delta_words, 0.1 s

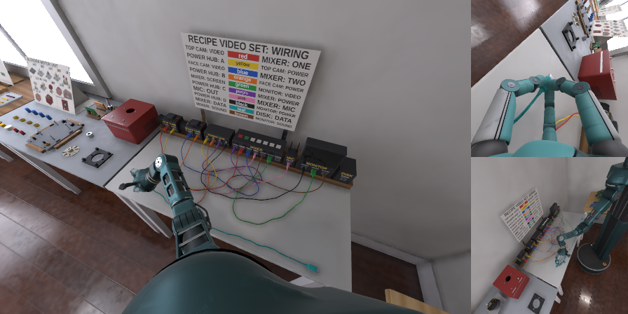R -441 661 438, -75 51 42, 21 -42 88, 8, tips 0 -16 152, 3 2 147, -14 8 152. Base. Head -18 50. Camera 734, 0 76 65, 100 0 0

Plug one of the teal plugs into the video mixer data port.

R right 38 up 13 away 33 cw 8 close 8t500507497i500500500m508495496 B500500500
